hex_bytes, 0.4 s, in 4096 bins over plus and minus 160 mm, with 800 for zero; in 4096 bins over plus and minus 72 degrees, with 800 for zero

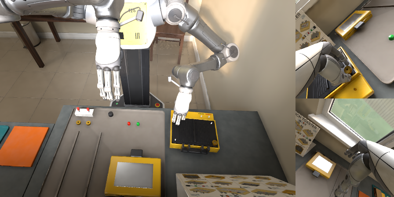R -96 393 393, 0 100 0, -4 0 -100, 104, tips 9 -10 133, 25 112 135, 7 113 135, -11 113 131. L 145 760 504, -1 100 1, 24 -1 97, 27, tips 15 -29 135, 25 -71 136, 6 -73 135, -11 -44 66. Base. Camera 836, 0 77 64, 100 0 0

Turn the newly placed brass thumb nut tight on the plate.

7F880780380080080000080080080080080080080080080080080080080480785B80B7FC438DA78127A07FF8098537FF80D84A7FF80080084C800801801
